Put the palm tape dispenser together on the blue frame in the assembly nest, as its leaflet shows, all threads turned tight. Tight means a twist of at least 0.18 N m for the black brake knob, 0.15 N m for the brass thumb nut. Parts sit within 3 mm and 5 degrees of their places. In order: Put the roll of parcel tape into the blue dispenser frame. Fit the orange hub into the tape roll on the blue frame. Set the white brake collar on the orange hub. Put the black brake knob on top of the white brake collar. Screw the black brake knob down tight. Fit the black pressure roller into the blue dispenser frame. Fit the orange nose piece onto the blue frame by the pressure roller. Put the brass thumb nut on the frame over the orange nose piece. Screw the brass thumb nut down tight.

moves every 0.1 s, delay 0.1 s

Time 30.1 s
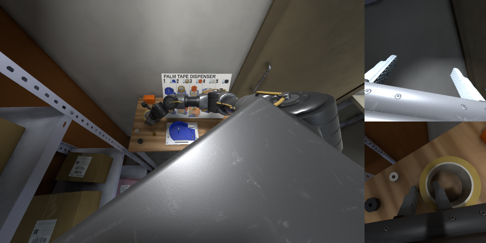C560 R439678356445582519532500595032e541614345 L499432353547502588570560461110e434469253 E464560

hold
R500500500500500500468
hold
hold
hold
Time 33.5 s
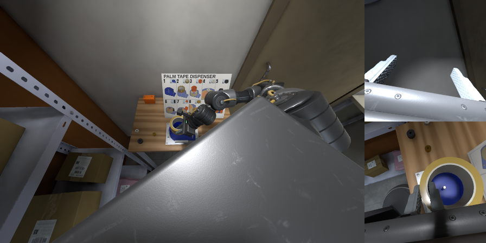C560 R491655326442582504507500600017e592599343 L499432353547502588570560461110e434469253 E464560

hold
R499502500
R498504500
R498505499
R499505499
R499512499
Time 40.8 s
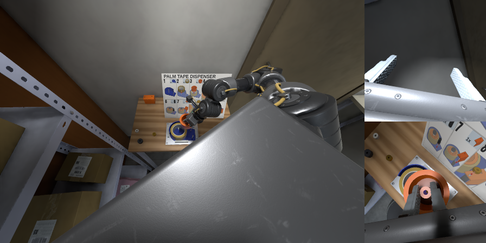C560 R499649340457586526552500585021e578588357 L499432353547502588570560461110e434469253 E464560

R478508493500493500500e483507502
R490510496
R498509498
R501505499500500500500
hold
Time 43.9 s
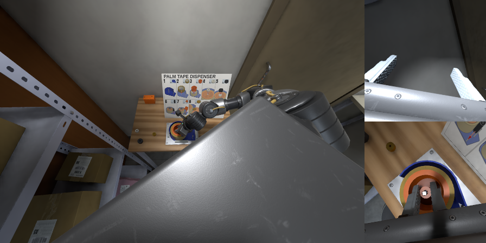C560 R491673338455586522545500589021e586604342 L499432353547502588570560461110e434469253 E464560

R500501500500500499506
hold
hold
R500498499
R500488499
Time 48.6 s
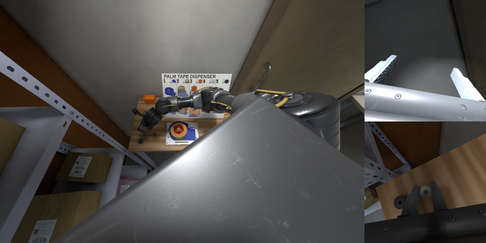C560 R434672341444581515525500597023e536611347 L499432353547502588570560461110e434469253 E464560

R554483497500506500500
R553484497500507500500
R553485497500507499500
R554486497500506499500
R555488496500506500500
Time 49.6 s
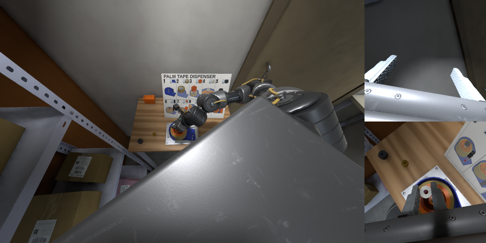C560 R487659338448581525543500590023e585600346 L499432353547502588570560461110e433469253 E464560

R505508500
R501506500
hold
R500500500
hold
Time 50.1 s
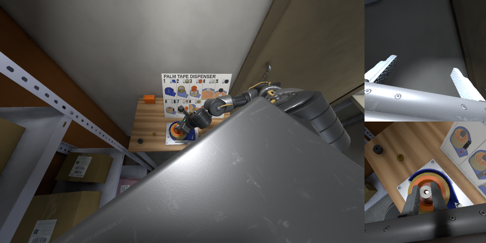C560 R491662337448581526544500590023e591600342 L499432353547502588570560461110e434469253 E464560

hold
R500502500
R499505499
R499506499
R500505500
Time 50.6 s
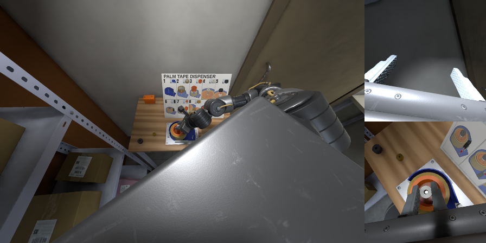C560 R491663337448581526544500590023e592601342 L499432353547502588570560461110e434469253 E464560

R500505500
R500506500
R500509500
R500511500
R500510500
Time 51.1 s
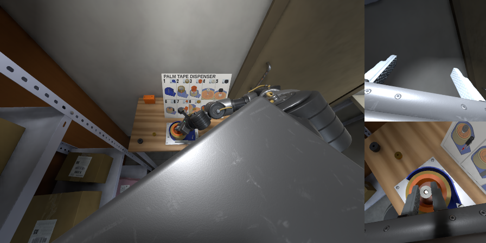C560 R491667337448581526544500590023e592604339 L499432353547502588570560461110e434469253 E464560

R500509500
hold
hold
R500500499
hold
hold
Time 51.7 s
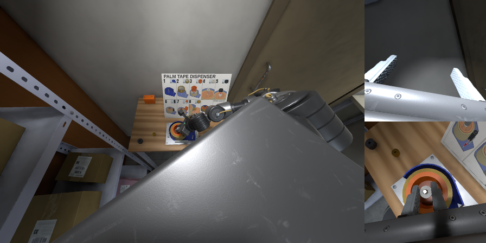C560 R491670337448581526544500590023e593605337 L499432353547502588570560461110e434469253 E464560

R500500500500500500510
R500500500500500500509
hold
hold
R499494500
R497483499
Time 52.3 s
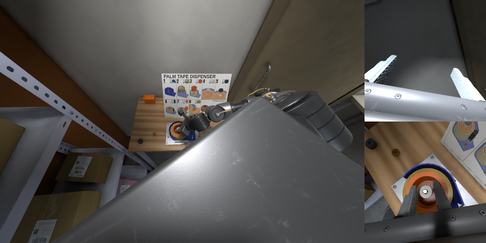C560 R491670337448581526544500590032e593605337 L499432353547502588570560461110e434469253 E464560

R486479496500498499518
R467483491500495499500
R452491488499492499500
R446499486499490499500e438511517
R446506486500489499500
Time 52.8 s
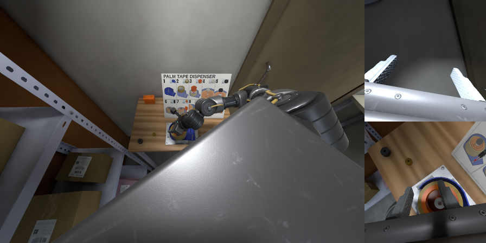C560 R476662334446582521537500593050e572607347 L499432353547502588570560461110e434469253 E464560

R446509484500488499500
R446510484500488499500
R447511485500488499500
R449514486499489499500
R451516487499490499500
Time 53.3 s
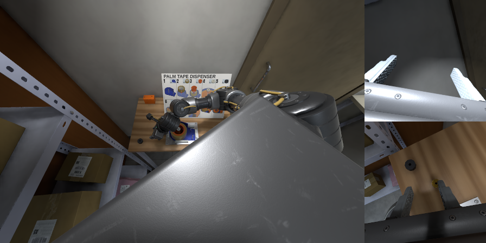C560 R448667327445583510517500599050e544612346 L499432353547502588570560461110e434469253 E464560

R459517489500492500500
R472516492500495500500
R485514495
R494512498500499500500
R500508499
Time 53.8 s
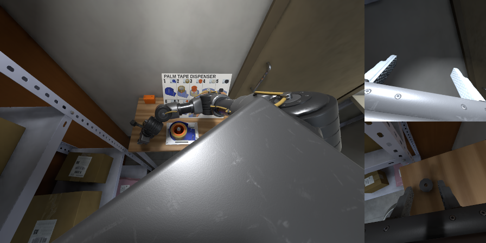C560 R433676323445583504507500600050e533615342 L499432353547502588570560461110e434469253 E464560

R500503500
R500501500
hold
hold
R498504500500494501500
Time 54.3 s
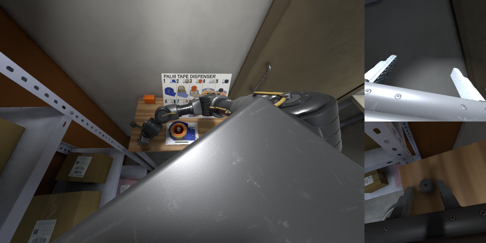C560 R433677322445583503506500600050e532615342 L499432353547502588570560461110e434469253 E464560

R496508501500489501500
R494512501500489500500
R493514500500493500500
R493512499500496500500
R495508499
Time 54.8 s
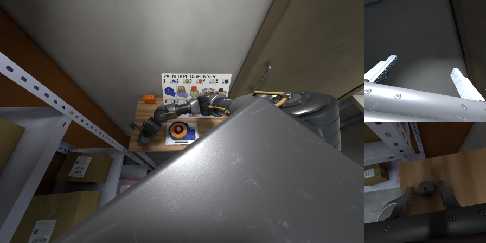C560 R430682323444583496493500600050e530614342 L499432353547502588570560461110e434469253 E464560

R498504500
hold
hold
R500500500500500500460
R500500500500500500460
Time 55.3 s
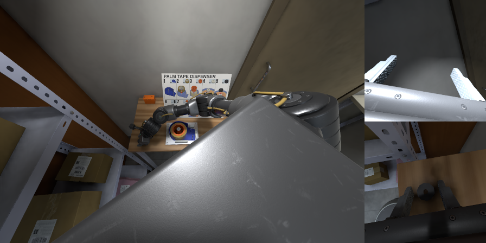C560 R429684323444583495492500600050e529615341 L499432353547502588570560461110e434469253 E464560

R499500499500500500460
hold
R500499500500500500464
hold
R501498500
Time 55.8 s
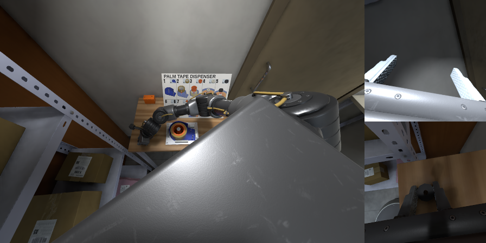C560 R429684323444583495492500600031e529615341 L499432353547502588570560461110e434469253 E464560

R503488500500501500500
R508477502
R522470506500503500500
R538470509500505500500
R549472512500506500500
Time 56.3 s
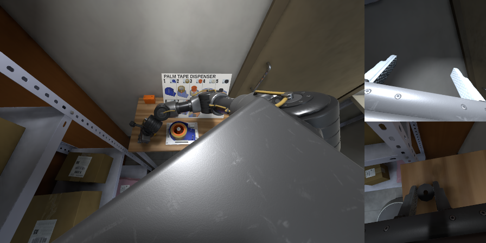C560 R436675324444583497495500600031e538611347 L499432353547502588570560461110e434469253 E464560

R553475513500507500500
R555478514500508500500
R554481513500508499500
R555483513500508499500
R555484513500508500500
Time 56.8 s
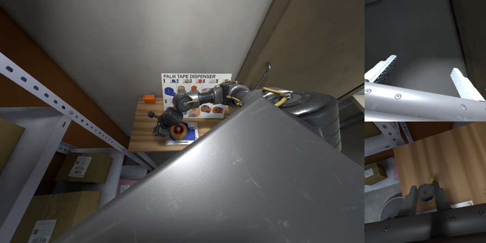C560 R460663330444583504507500600031e558605351 L499432353547502588570560461110e434469253 E464560

R555487513499507500500
R552490513499506500500
R542497510500505500500
R531503507
R516507504500501500500
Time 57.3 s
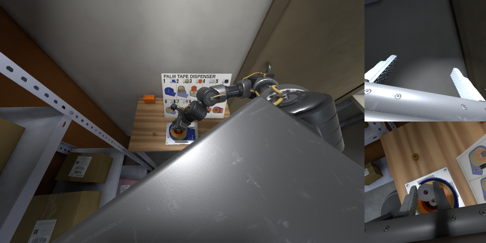C560 R488658336445583511519500598031e588594349 L499432353547502588570560461110e433469253 E464560

R506509502
hold
hold
hold
hold
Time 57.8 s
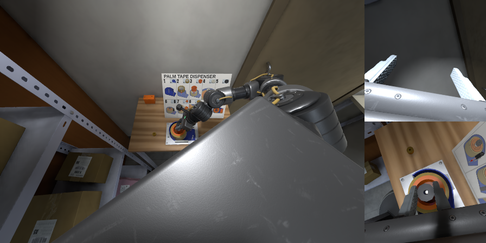C560 R491660337445583511519500598031e591594347 L499432353547502588570560461110e434469253 E464560

R500500499
hold
hold
hold
R499501499
hold
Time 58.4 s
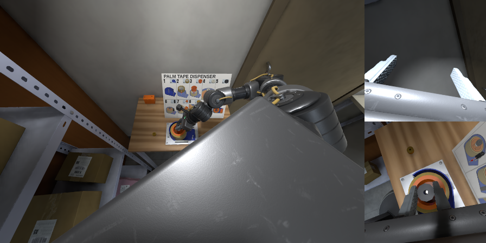C560 R491661337445583511519500598031e591594347 L499432353547502588570560461110e434469253 E464560

R500500500
hold
hold
R500501500
R500503500
R500505500
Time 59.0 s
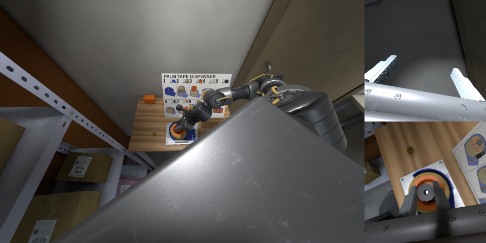C560 R491661337445583511519500598031e591595347 L499432353547502588570560461110e434469253 E464560

R499505500
R499505500
R500505500
R500506500
R500506499
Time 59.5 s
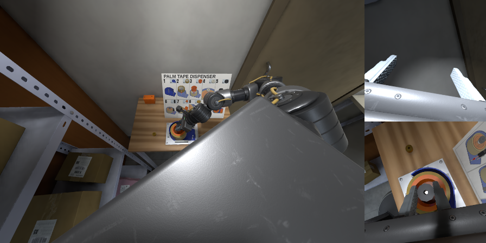C560 R491664337445583511519500598031e591596346 L499432353547502588570560461110e434469253 E464560

R500505499
R500505500
R500504500
R500500500500500500500
hold
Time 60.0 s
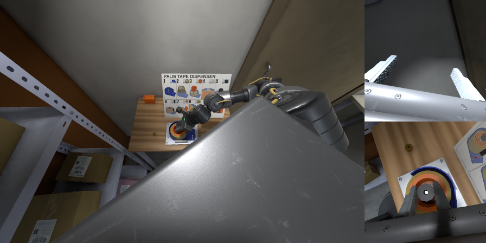C560 R490665337445583510519501598031e591597345 L499432353547502588570560462110e434469254 E464560

hold
hold
hold
hold
R500500501501509499500
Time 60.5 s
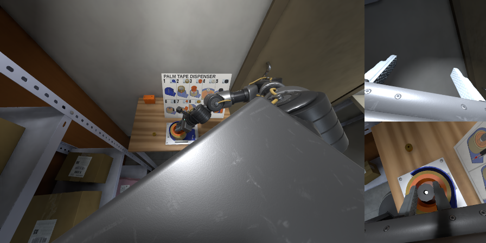C560 R490665337445583510519501598031e591597345 L499432353547502588570560461110e434469253 E464560

R501500501501518499500
R501500501500526500500
R501501502500529500500
R501500501500529500500
R501500501500526500500
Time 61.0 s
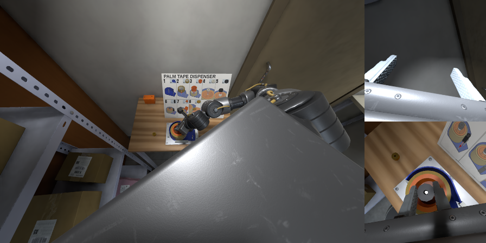C560 R491665338455583532558500581031e587605341 L499432353547502588570560461110e434469253 E464560

R500501500500519499500
R500501500500512500510e478509501
R500501500500506500500
hold
hold
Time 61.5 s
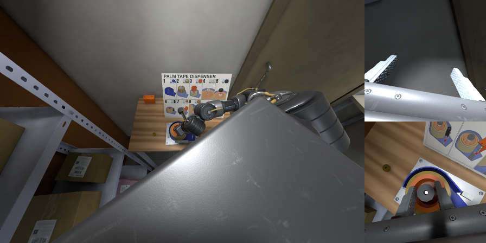C560 R491665338462583541573500568041e580609341 L499432353547502588570560461110e434469253 E464560

hold
R500500500e493492510
Re488483519
Re486479523
Re485478521
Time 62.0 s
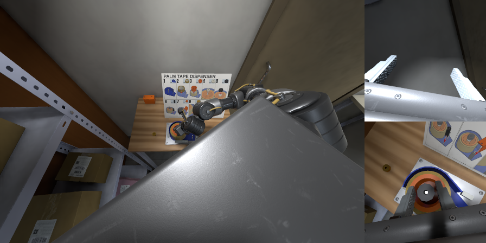C560 R491665338462583541573500568041e576604348 L499432353547502588570560462110e434469253 E464560

Re484479520
Re483478520
Re481479518
Re480478517
Re478478516
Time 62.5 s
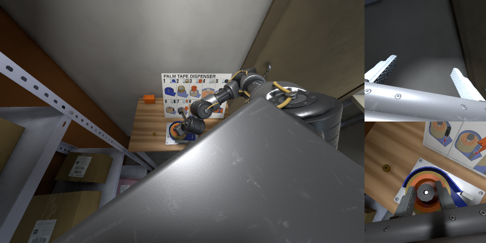C560 R491665338462583541573500568041e569595356 L499432353547502588570560461110e434469253 E464560

Re476477515
Re475477514
R500501499e473479512
R500501497497499498500e472487506
R501501499495500495500e472497503
